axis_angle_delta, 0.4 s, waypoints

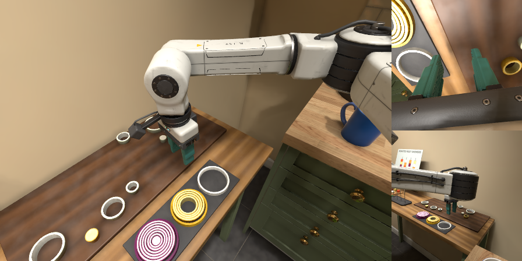R 783 -32 68, -1 -7 -100, 100 3 -1, 44. Base. Camera 507 143 459, 56 -45 -69, -63 -78 0

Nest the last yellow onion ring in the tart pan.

position: 9.0 -5.0 -0.8; rotation: 0.99 -0.08 0.09 3.3
base: 0.0 0.0 0.0
